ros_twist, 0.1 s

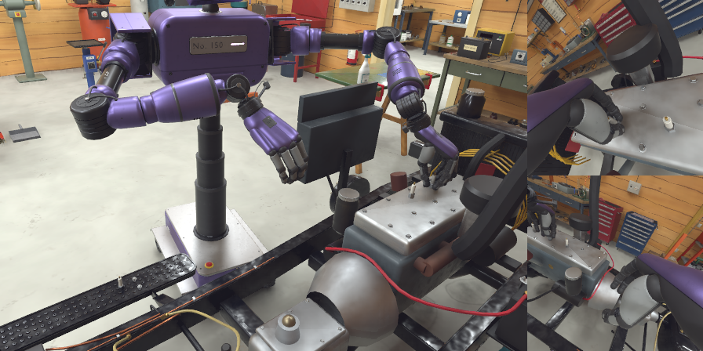R 713 34 1019, -6 31 -95, 96 27 3, 66, tips 26 36 218, 37 128 220, 7 128 219, -22 129 212, -48 132 191. L 862 641 899, 2 -2 -100, -73 -69 0, 9, tips 27 -64 217, 37 -97 219, 7 -101 219, -22 -94 213, -48 -98 191. Camera 1799 -674 1677, -77 43 -47, 46 88 5

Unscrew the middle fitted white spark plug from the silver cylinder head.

right_twist: {linear: {x: 0.000, y: 0.000, z: 0.000}, angular: {x: 0.00, y: 0.00, z: 0.00}}
right_gripper: {position: 0.066}
right_thumb: {thumb_x: 0.000, thumb_y: 0.000, thumb_z: 0.000}
right_index: {index_x: 0.000, index_y: 0.000, index_z: 0.000}
right_middle: {middle_x: 0.000, middle_y: 0.000, middle_z: 0.000}
right_ring: {ring_x: 0.000, ring_y: 0.000, ring_z: 0.000}
right_little: {little_x: 0.000, little_y: 0.000, little_z: 0.000}
left_twist: {linear: {x: 0.004, y: 0.011, z: -0.001}, angular: {x: -0.02, y: 0.04, z: 1.92}}
left_gripper: {position: 0.000}
left_thumb: {thumb_x: 0.000, thumb_y: 0.000, thumb_z: 0.000}
left_index: {index_x: 0.000, index_y: 0.000, index_z: 0.000}
left_middle: {middle_x: 0.000, middle_y: 0.000, middle_z: 0.000}
left_ring: {ring_x: 0.000, ring_y: 0.000, ring_z: 0.000}
left_little: {little_x: 0.000, little_y: 0.000, little_z: 0.000}
